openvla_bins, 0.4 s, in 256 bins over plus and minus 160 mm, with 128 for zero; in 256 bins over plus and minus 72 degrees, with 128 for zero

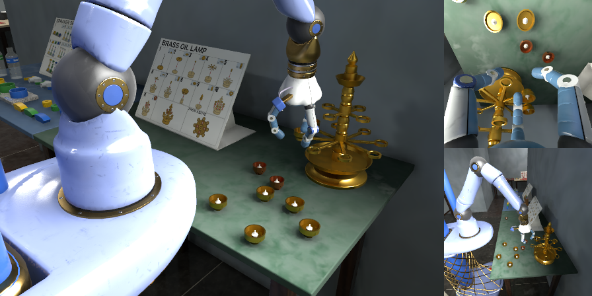R 174 -33 859, 4 83 55, -36 -50 78, 55, tips 0 -36 146, 31 18 146, -31 18 146. Base. Camera 500, 0 -90 -44

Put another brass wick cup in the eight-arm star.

126 188 89 134 101 125 99 128 128 128 128 128 128 128 128 128 128 128 128
